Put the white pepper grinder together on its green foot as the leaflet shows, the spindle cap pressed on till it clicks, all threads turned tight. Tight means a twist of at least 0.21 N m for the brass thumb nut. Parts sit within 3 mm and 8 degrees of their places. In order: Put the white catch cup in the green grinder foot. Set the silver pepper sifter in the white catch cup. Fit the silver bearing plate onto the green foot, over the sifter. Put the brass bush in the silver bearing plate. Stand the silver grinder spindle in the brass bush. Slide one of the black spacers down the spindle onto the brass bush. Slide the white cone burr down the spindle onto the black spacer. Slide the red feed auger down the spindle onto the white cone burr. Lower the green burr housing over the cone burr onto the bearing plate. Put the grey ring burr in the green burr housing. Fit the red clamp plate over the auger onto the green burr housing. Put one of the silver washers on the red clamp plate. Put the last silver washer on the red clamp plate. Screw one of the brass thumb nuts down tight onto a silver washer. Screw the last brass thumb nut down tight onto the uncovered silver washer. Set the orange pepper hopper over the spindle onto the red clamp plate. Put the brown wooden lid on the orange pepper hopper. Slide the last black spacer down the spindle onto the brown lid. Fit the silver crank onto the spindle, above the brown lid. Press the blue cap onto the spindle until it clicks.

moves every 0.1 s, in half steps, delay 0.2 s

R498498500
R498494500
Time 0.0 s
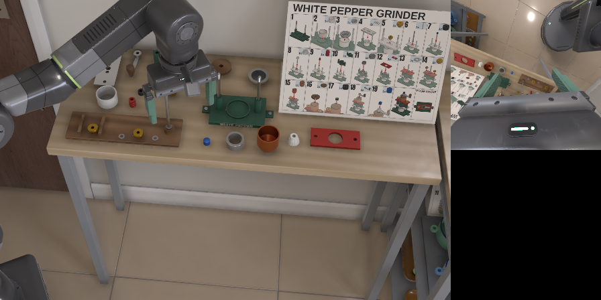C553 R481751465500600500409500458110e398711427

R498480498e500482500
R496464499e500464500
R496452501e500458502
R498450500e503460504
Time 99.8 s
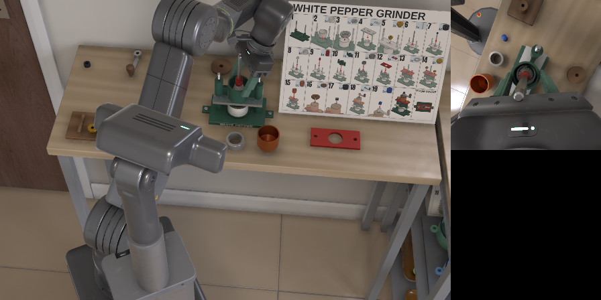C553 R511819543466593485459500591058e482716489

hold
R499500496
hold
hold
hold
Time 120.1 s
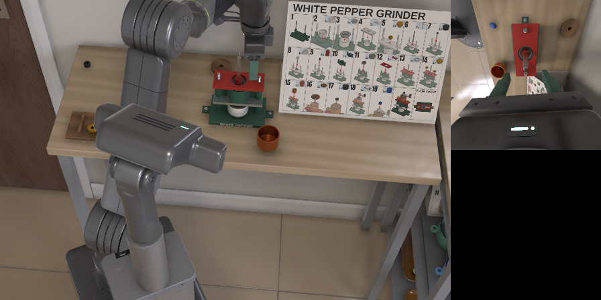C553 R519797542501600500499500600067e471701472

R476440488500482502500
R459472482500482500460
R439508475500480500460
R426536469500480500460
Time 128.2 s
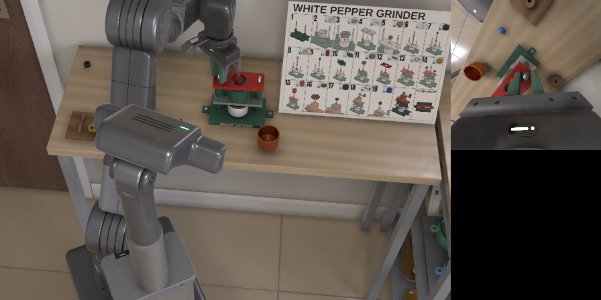C553 R498812544500600500435500576020e464701475

R494500503
R492500503
R494500501
R499500496
R506500489
R510500484
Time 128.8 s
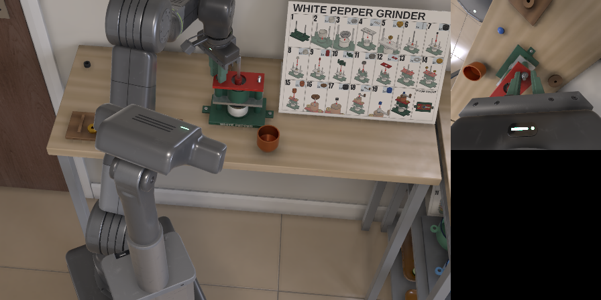C553 R498812544500600500435500576021e463702475

hold
R500500498500500500504
R496500503
R494500503
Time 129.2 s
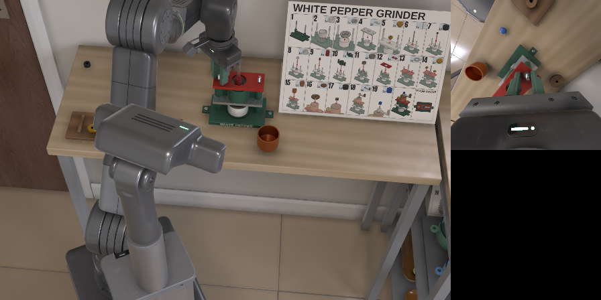C553 R499812543500600500435500576022e464701474

hold
hold
hold
hold
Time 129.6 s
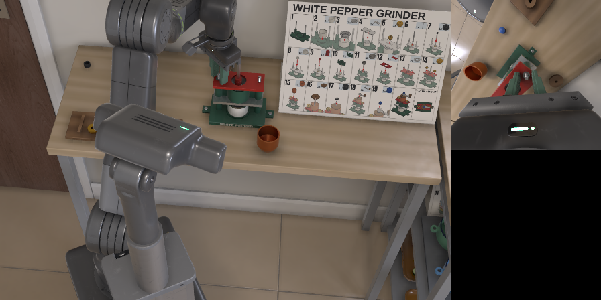C553 R498812544500600500435500576025e464701475

hold
R498492498
R496482499
R491470493502498500500
R483466484500494500500
R469474470500488500500
R453490459500482500496
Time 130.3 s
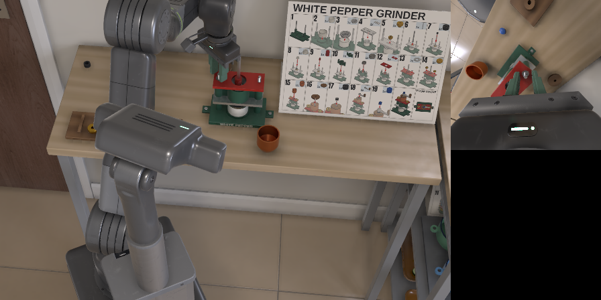C553 R498809543500600500435500576025e463700473

R439510447500476500500
R430528438500472500500
R425534435500472500500
R426534437500472500500
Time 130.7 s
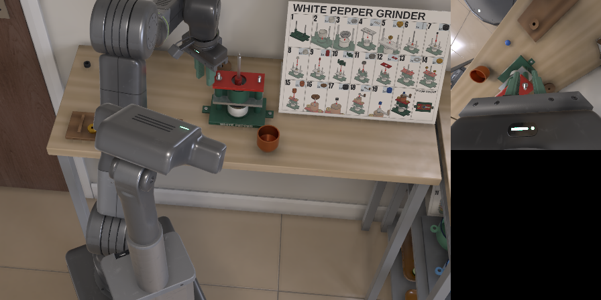C553 R490806537500600500427500569025e458696464

R424536443500470500500
R422538451500470500500
R418540466500472502500
R416542481498472502500
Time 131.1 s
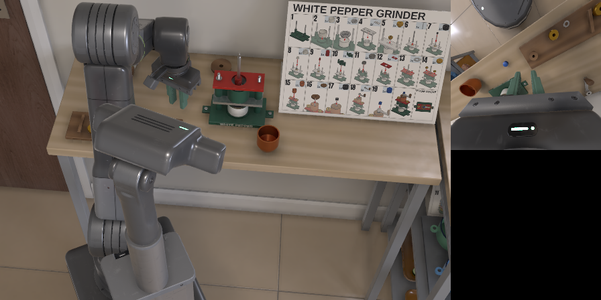C553 R471815522501600500412500548021e451693457

R412544493498470500500
R411546502500472500500
R418544505500474502500
R428542503500478502500
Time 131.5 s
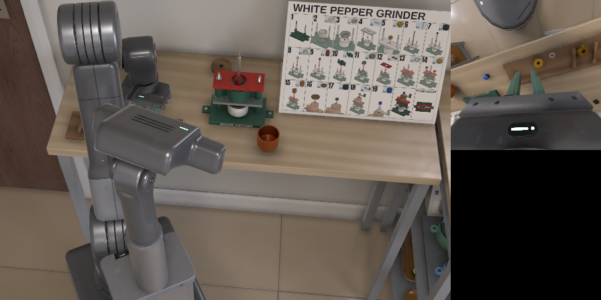C553 R452824517501600500404501527021e444694460

R448534502500484502500
R468526501500490502500
R486512502
R496502501500498500500
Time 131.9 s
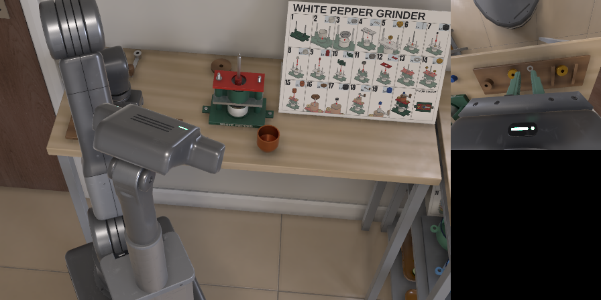C553 R436834518500600500401500510021e436698468

hold
hold
hold
hold
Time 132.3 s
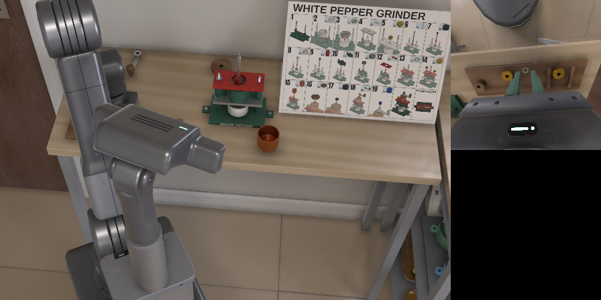C553 R435835519500600500400500508021e434699469

R502500500
hold
hold
R502498498
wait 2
R500504498
R500512498
R500522498
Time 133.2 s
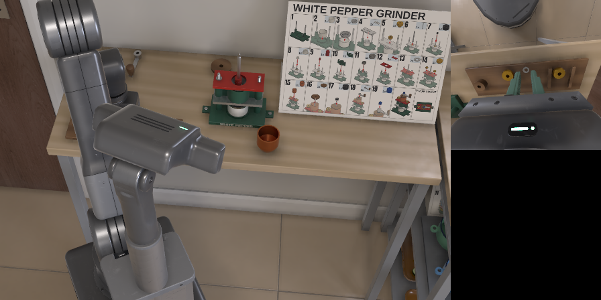C553 R435835519500600500400500508021e434699469

R500526498
R502522498
R502514498
R500508498
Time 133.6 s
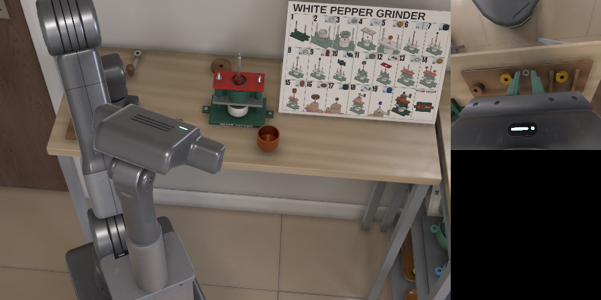C553 R435840519500600500400500508021e433701473

R500502498
hold
R500500498502502500497
hold
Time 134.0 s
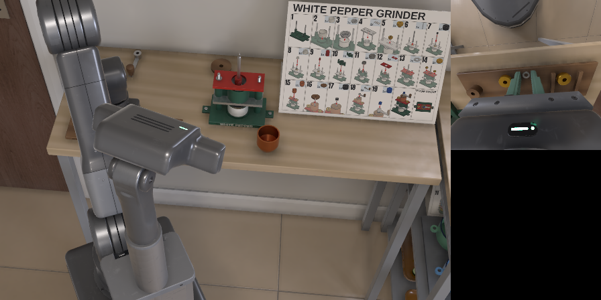C553 R435842519500600500400500508021e432702475

R500500498500500500500
hold
hold
hold
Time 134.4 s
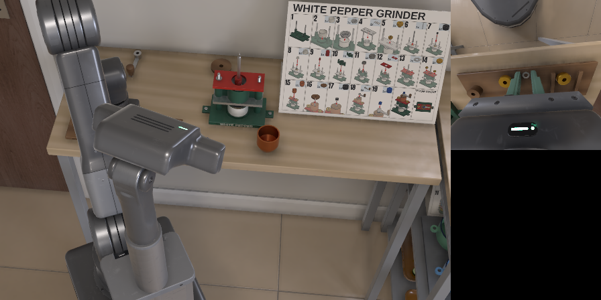C553 R435842519500600500400500509021e432702474

hold
hold
R502500498500500500497
hold
R500500498500500500497
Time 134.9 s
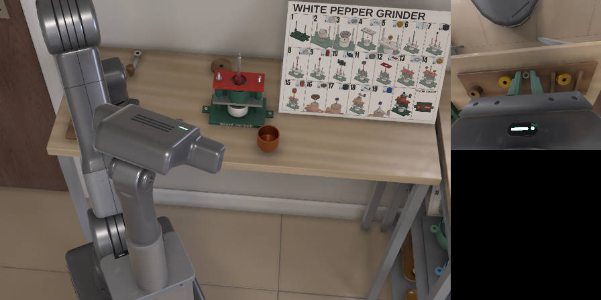C553 R435842519500600500400500509015e432702475

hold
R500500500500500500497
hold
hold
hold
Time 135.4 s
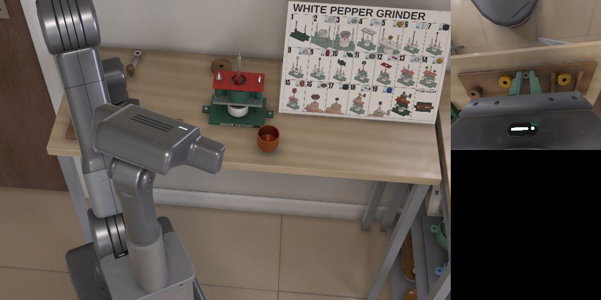C553 R435842519500600500400500509015e432702475

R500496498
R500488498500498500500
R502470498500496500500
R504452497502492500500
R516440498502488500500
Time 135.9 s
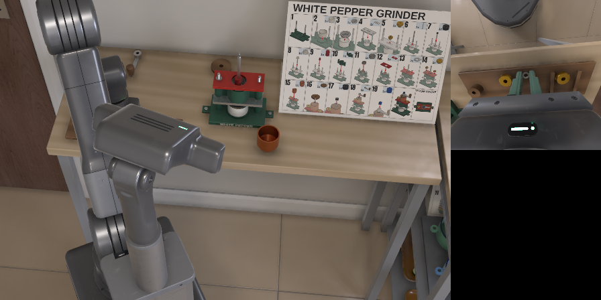C553 R435840519500600500400500508014e433701474

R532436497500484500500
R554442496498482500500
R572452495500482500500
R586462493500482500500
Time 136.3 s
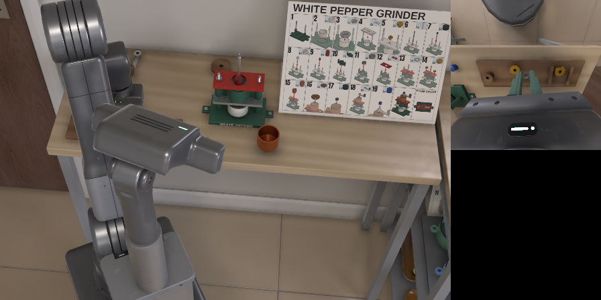C553 R440827518500600501400500497015e438695463

R594468492500480498500
R596472493500480498500
R596472493500480498500
R595472502500480498500
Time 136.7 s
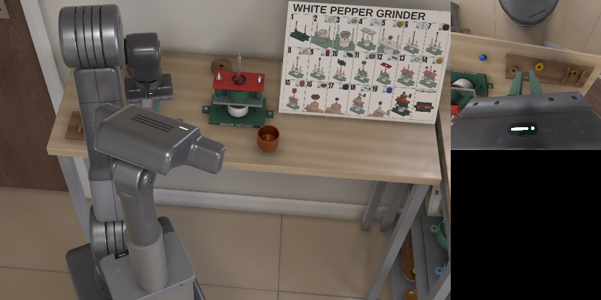C553 R459819517499600500402499483015e447692456

R593472512500480498500
R590474523500482498500
R588474533500482498500
R586474544500480498500
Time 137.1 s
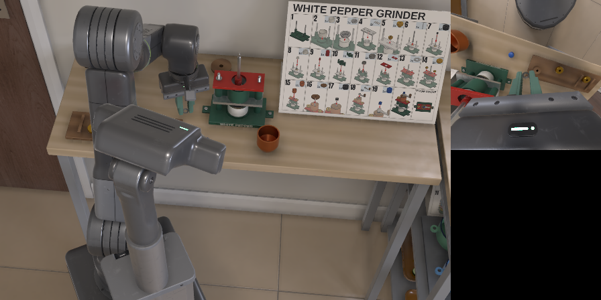C553 R480813518499600500405499468014e454692454

R582474548500480498500
R583476550500480498500
R583476550500480498500
R582476548500482498500
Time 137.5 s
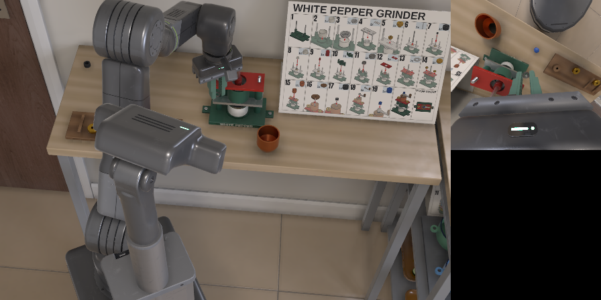C553 R497807526499600500410499456014e461694460

R578480545502482500500
R565490539502482500500
R549502529500484498500
R531512517500490498500
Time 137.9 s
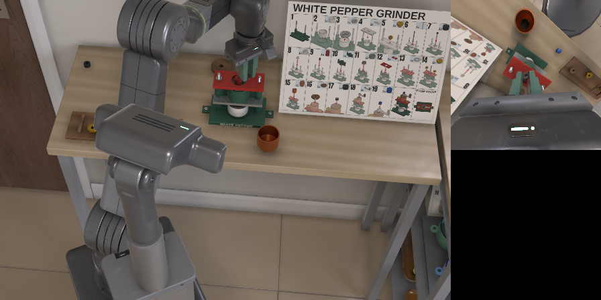C553 R518802538499600500419499441014e470700470

R515516508502494500500
R506510501
hold
hold
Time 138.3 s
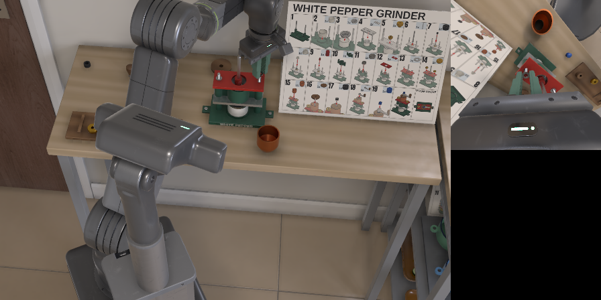C553 R524805542500600500424500435014e475704475

hold
hold
R498498498
R496498499
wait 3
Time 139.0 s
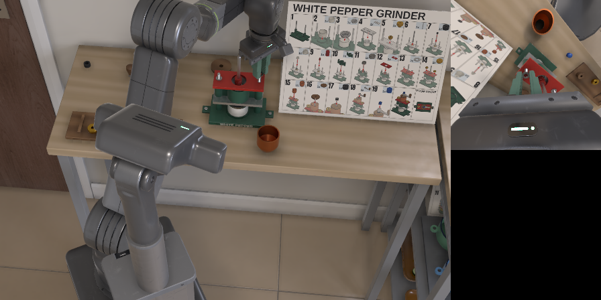C553 R524805542500600500424500436014e475704475

R499504496
R499510496
R499518496
R498522498
R498522498
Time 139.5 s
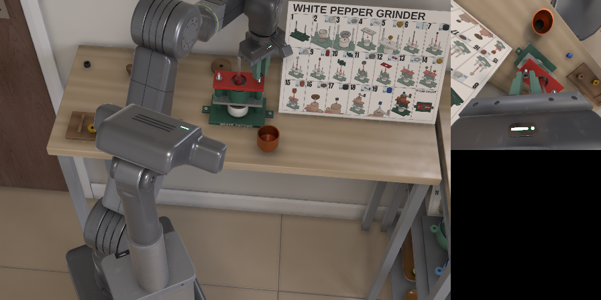C553 R524807541500600500424500436014e475704476

R498518498
R500510498
hold
hold
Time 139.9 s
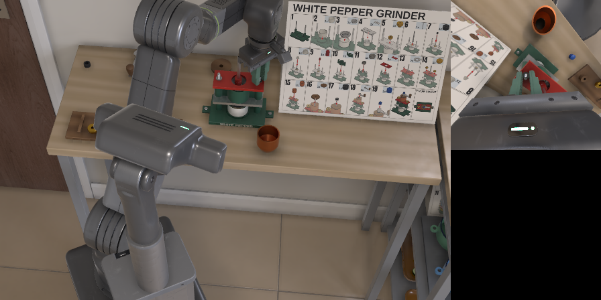C553 R524811541500600500424500436014e476706478

R500498498500500500506
hold
hold
hold
hold
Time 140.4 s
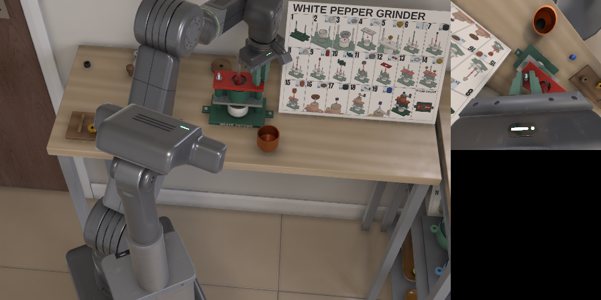C553 R524812541500600500424500436015e476706478

hold
R497498496
R493500495
R491500493
R493500493
R497500496
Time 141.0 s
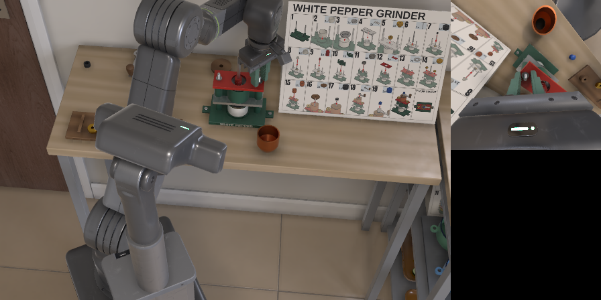C553 R524812541500600500424500436021e476705477

R504500501
R511500506
R509500507
R502500502500500498504
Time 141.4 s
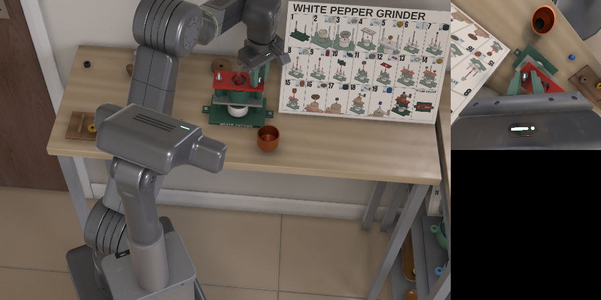C553 R523812541500600500424500436021e476705477

R497500496
R493500495500500500500
R493500495
hold
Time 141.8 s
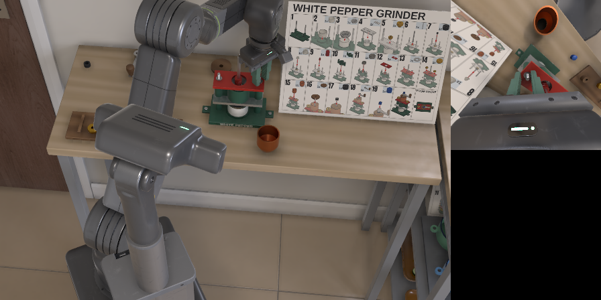C553 R525812542500600500424500436020e476706478

hold
hold
hold
R500490498
R497480496
